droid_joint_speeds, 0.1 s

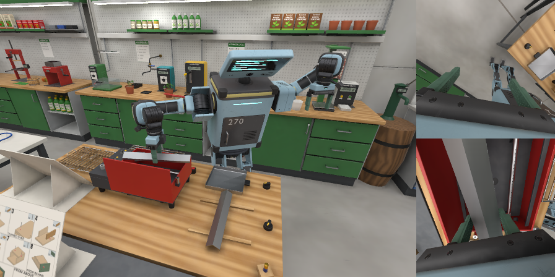R joints 141 95 -112 114 -88 103 -52, 329 -517 1087, 3 -1 -100, -95 31 -3, 56. L joints 8 122 39 122 -47 95 -133, 297 314 1258, 0 0 -100, 0 -100 0, 110. Torso joints 487. Base. Camera 1191 -475 1615, -86 20 -46, 22 97 0

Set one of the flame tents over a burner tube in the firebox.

[-0.25, 0.29, -0.06, -0.28, -0.30, -0.31, -0.09, 0.62, 0.00, -0.01, 0.00, 0.00, -0.01, 0.00, 0.00, 0.00, 0.000, 0.000, 0.000, 0.00]
